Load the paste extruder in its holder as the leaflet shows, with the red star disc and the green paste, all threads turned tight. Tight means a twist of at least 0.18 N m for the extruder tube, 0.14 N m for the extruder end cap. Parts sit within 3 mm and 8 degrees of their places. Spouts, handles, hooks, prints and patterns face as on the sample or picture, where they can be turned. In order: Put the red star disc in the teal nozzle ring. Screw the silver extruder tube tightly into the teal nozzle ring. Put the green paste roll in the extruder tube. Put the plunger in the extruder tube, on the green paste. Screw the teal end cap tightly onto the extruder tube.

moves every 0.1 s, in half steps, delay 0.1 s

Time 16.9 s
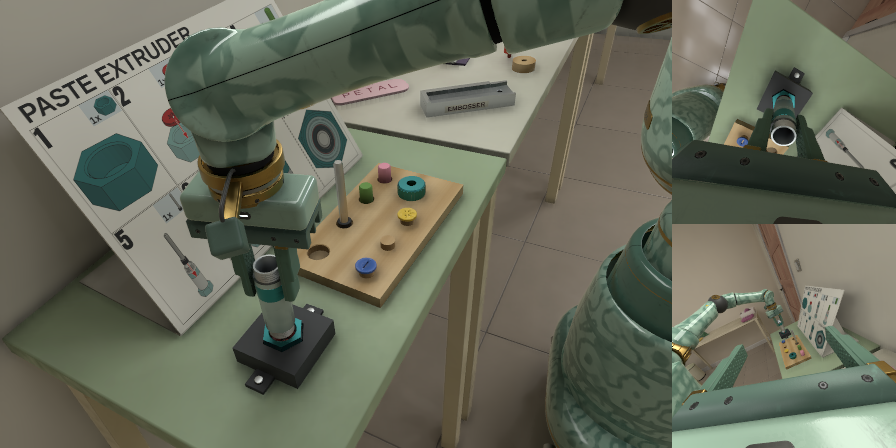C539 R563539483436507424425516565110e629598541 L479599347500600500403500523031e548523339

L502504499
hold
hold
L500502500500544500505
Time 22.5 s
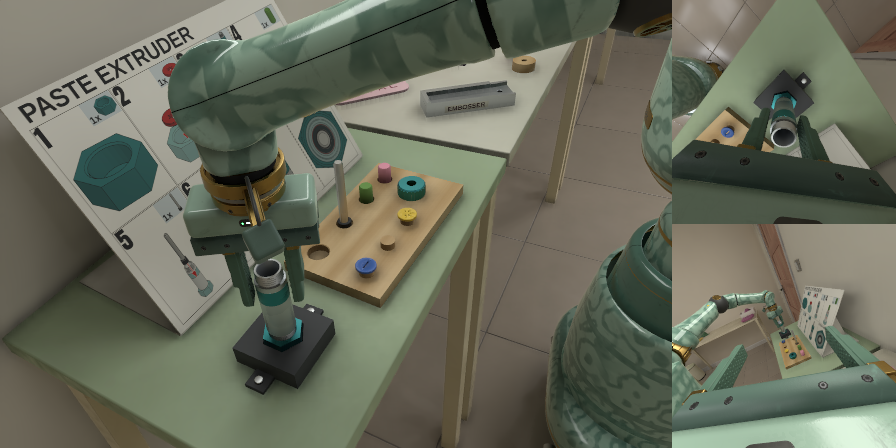C539 R563539483436507424425516565110e629598541 L479601347500600500401500484039e548523339

L502498499500388500500
L501498502500388500500e498500501
L501500502502386499500
L502500499502392499500
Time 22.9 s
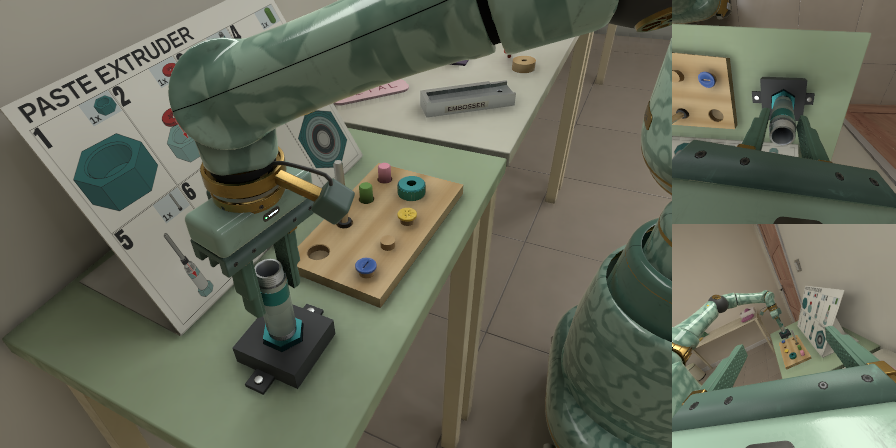C539 R563539483436507424425515565110e629598541 L479600347500600500444500417039e548523339

L502500499500428500500
L502498499500470500500
hold
L500498500500500500487
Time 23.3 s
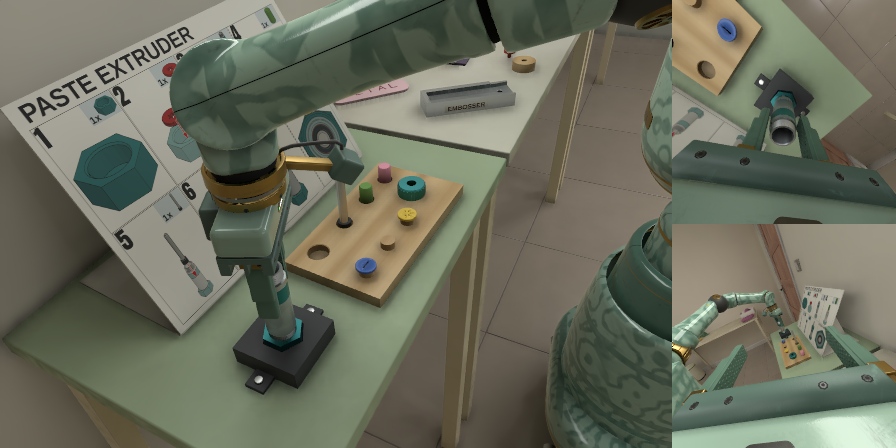C539 R563539483436507424425516565110e629598541 L479600347500600500494500400039e548522340

L500500500500502500500
hold
hold
L502500499500506500500
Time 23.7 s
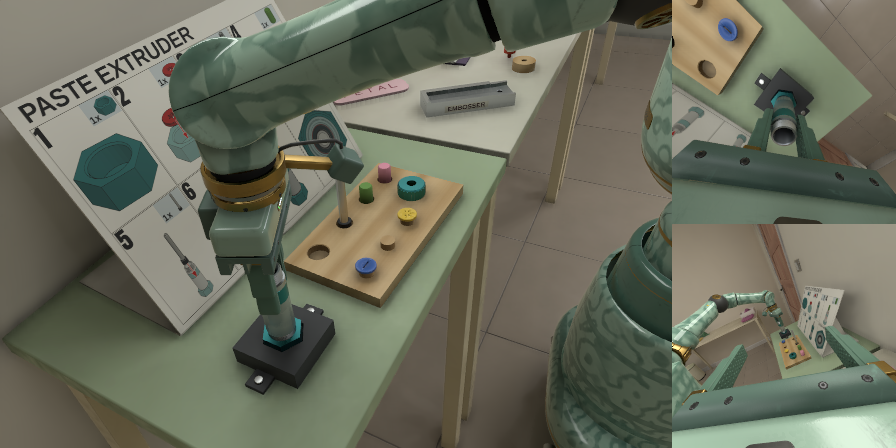C539 R563539483436507424425515565110e629598541 L479600347500600500494500400031e548522340

L502502499500542500500
L502502499500584500500
L500502500500606500500
L500502500500612500500e499510496
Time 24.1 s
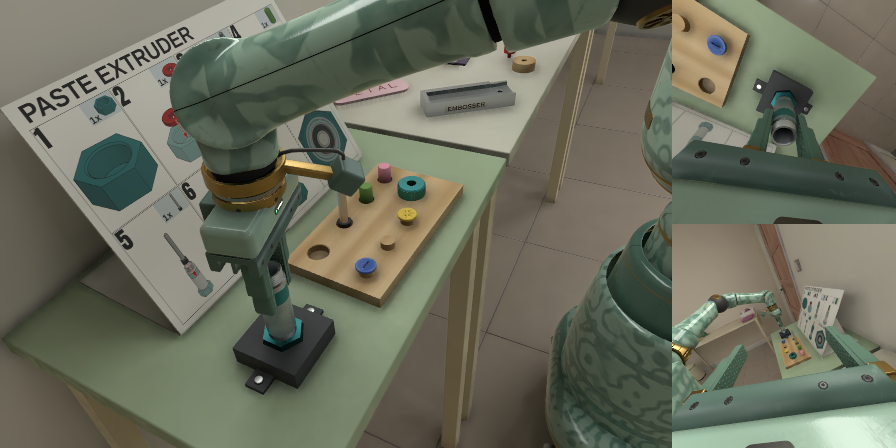C539 R563539483436507424425515565110e629598541 L479600347499600500465500406031e548522339

L502502499498614501500
L501502498498614501500
L501502498498614501500
L501500498498614501500
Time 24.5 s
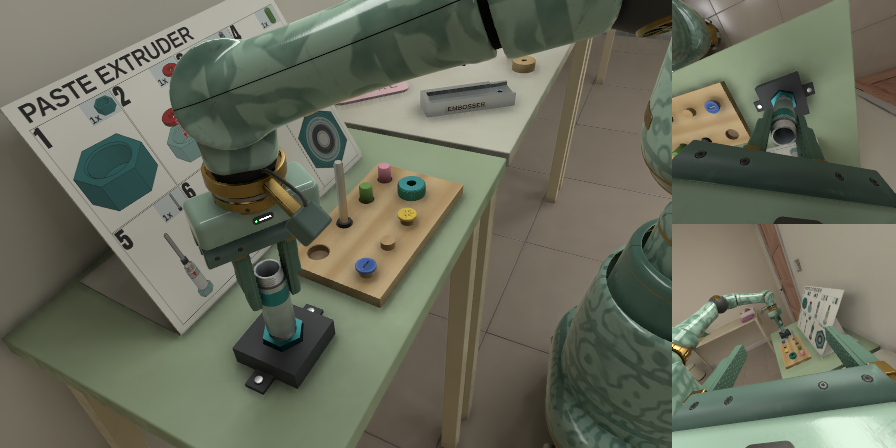C539 R563539483436507424425515565110e629598541 L479600348500600500408500462031e548523339

L501500498498614501500
L501500498498612501500e497508497
L501500498498612501500
L501502498498612501500
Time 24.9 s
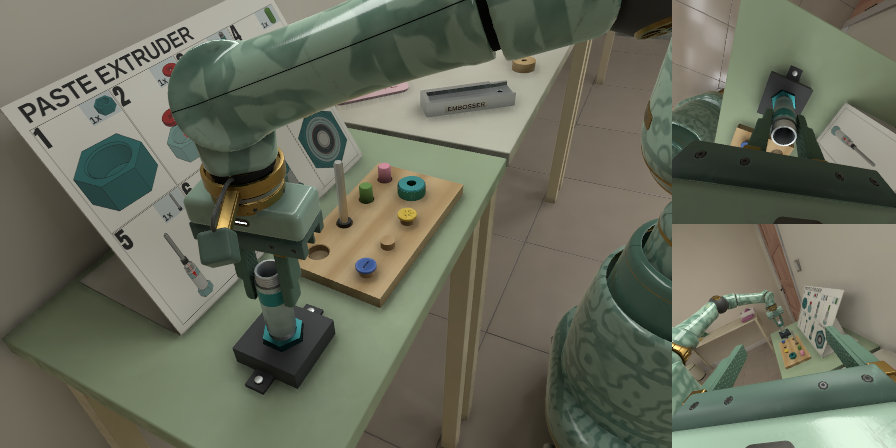C539 R563539483436507424425516565110e629599541 L479600348500600501409500542031e548524339

L501502498499614502500
L501502498499614502500
L501502498498612501500
L501502498498612501500e499506496
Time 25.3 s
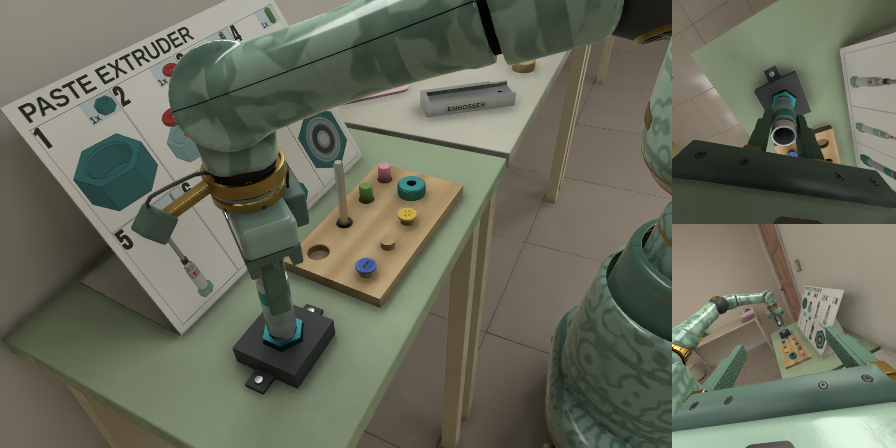C539 R563539483436507424425515565110e629599541 L479600348500600501469499595031e548524338

L501502498498612501500
L501502498499612502500
L501502498499614502500
L499502498498614501500
